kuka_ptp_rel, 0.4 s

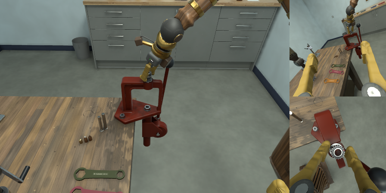R joints 152 34 -2 106 106 34 70, 499 -450 202, 34 -26 -91, -56 -83 3, 36. L joints 141 69 40 142 83 -10 4, 378 91 365, 39 -92 -7, -91 -37 -19, 100. Torso joints 471. Camera 502 197 620, 1 -77 -63, -100 -2 0

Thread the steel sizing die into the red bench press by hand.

R: PTP_REL {A1 -6.18, A2 6.31, A3 10.22, A4 -12.97, A5 13.79, A6 17.86, A7 -21.27}
L: PTP_REL {A1 0.03, A2 0.02, A3 -0.04, A4 0.01, A5 -0.09, A6 -0.01, A7 0.08}
